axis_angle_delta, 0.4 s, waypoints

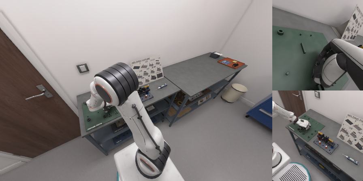R 572 102 9, 1 -1 -100, 70 -71 2, 6, tips 25 45 154, 25 84 156, 9 62 91, -14 58 82, -31 59 74. Base. Head -28 45. Camera 13 118 745, 63 -34 -70, -47 -88 0

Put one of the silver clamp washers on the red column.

position: 0.0 0.0 1.3; gripper: 0.0; thumb: 0.0 0.4 -0.1; index: 0.0 -0.5 -0.2; middle: 0.0 0.2 -0.3; ring: 0.0 0.2 -0.3; little: 0.0 0.1 -0.2
base: 0.0 0.0 0.0
head: 0.1 0.0
